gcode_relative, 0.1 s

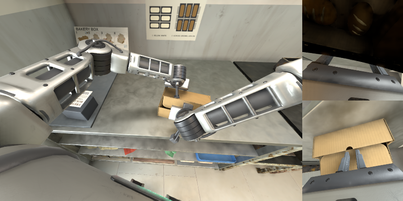R 418 -26 98, 74 0 -67, -1 100 0, 20. L 594 35 74, 58 -1 -82, 0 100 -1, 96. Base. Head 19 49. Camera 113 25 481, 62 21 -75, 32 -95 0

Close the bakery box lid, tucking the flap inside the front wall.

T2 G91 G1 X0.6 Y0.0 Z0.2 A0.2 B-0.1 C0.2 S96.4
